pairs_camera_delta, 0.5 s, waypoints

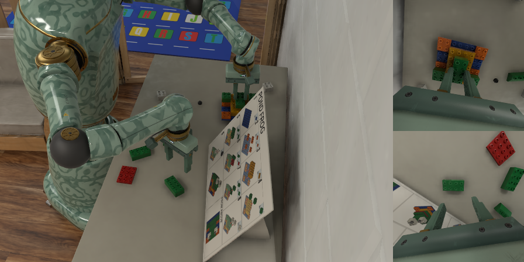R -53 91 1258, -1 70 71, -75 -47 46, 62. L 153 -123 1489, 0 70 72, -100 -4 4, 25. Base. Camera 1790, 0 -70 -71

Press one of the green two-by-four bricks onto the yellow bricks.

R: position x=-14 y=+48 z=+6 rotation rx=-0.3 ry=+10.3 rz=+10.5 | L: position x=+13 y=+9 z=-15 rotation rx=-0.5 ry=-0.3 rz=-0.5 grip=-25 | base forward=-1 left=+1 turn_left=+0.0
